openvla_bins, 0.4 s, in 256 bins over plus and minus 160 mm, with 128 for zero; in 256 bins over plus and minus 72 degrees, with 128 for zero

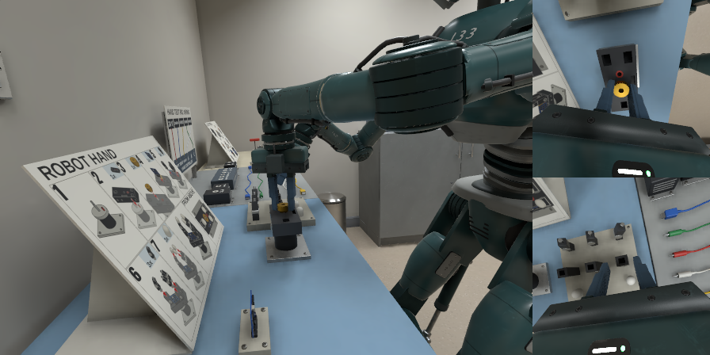R 41 5 896, -46 87 17, -4 -21 98, 42. L 37 57 621, 8 97 22, 94 0 -33, 25. Base. Camera 301, -8 -97 -22

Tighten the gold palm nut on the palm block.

128 128 128 128 128 128 97 128 128 128 135 211 147 0 128 128 128
